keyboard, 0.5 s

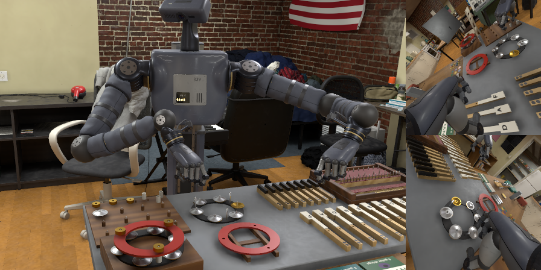R -24 512 1232, -2 100 -4, 79 -1 -61, 31, tips 16 15 107, 16 79 108, 6 44 74, -10 41 66, -21 39 59. L 383 452 1135, 0 100 0, 82 0 57, 31, tips 16 -15 107, 16 -79 108, 6 -44 74, -9 -40 66, -21 -39 59. Base. Camera 584, 1 27 96, 100 -3 0

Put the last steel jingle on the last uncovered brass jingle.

R> a103 r3 s42 i2 q8 l1 L> x1
